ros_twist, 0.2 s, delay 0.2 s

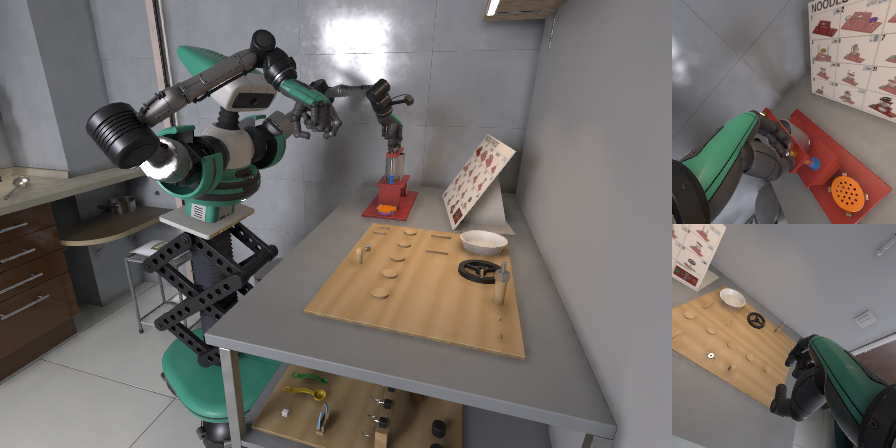R 470 -235 328, 6 0 -100, 100 1 6, 17, tips 17 24 106, 17 70 108, 6 43 74, -10 40 66, -21 39 59. L 547 323 233, 0 0 -100, -25 -97 0, 11, tips 16 -34 125, 24 -61 126, 7 -59 125, -10 -40 66, -21 -39 60. Base. Camera 781 -1035 447, -29 89 -35, 95 31 0

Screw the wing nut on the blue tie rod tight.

right_twist: {linear: {x: 0.000, y: 0.000, z: 0.000}, angular: {x: 0.00, y: 0.00, z: 0.00}}
right_gripper: {position: 0.017}
right_thumb: {thumb_x: 0.000, thumb_y: 0.000, thumb_z: 0.000}
right_index: {index_x: 0.000, index_y: 0.000, index_z: 0.000}
right_middle: {middle_x: 0.000, middle_y: 0.000, middle_z: 0.000}
right_ring: {ring_x: 0.000, ring_y: 0.000, ring_z: 0.000}
right_little: {little_x: 0.000, little_y: 0.000, little_z: 0.000}
left_twist: {linear: {x: -0.002, y: -0.001, z: 0.001}, angular: {x: 0.06, y: 0.00, z: -2.10}}
left_gripper: {position: 0.000}
left_thumb: {thumb_x: -0.005, thumb_y: 0.001, thumb_z: 0.000}
left_index: {index_x: -0.003, index_y: -0.003, index_z: 0.002}
left_middle: {middle_x: 0.001, middle_y: -0.001, middle_z: -0.003}
left_ring: {ring_x: 0.000, ring_y: 0.000, ring_z: -0.012}
left_little: {little_x: 0.005, little_y: 0.000, little_z: -0.008}
cmd_vel: {linear: {x: 0.000, y: 0.000}, angular: {z: 0.00}}
